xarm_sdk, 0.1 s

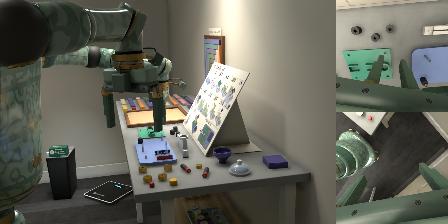R 445 -173 216, 0 0 -100, 89 -46 0, 110. L 486 424 69, 0 0 -100, -16 -99 0, 33. Base. Camera 532 -935 414, -2 97 -22, 100 0 -5
right.set_servo_cartesian([444.6, -172.5, 216.4, 179.9, 0.2, 62.9])
right.set_gripper_position(850)
left.set_servo_cartesian([486.5, 423.8, 69.4, 180.0, 0.2, -9.3])
left.set_gripper_position(251)
base.move(0.0, 0.0, 0.0)

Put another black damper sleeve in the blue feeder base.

right.set_servo_cartesian([444.7, -172.5, 216.4, 180.0, 0.3, 62.9])
left.set_servo_cartesian([511.8, 456.3, 61.6, 180.5, 0.1, -10.8])
